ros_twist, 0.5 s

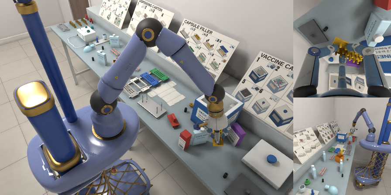R 407 -362 163, 12 -26 -96, 79 61 -6, 24, tips 0 -19 145, 18 9 145, -18 10 145. Base. Camera -159 -570 906, 44 57 -69, 79 -62 0

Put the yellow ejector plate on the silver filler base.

twist: {linear: {x: 0.029, y: 0.196, z: 0.038}, angular: {x: -0.36, y: -0.16, z: 0.45}}
gripper: {position: 0.009}
thumb: {thumb_x: 0.000, thumb_y: 0.000, thumb_z: 0.000}
index: {index_x: 0.000, index_y: 0.000, index_z: 0.000}
middle: {middle_x: 0.000, middle_y: 0.000, middle_z: 0.000}
cmd_vel: {linear: {x: 0.000, y: 0.000}, angular: {z: 0.000}}
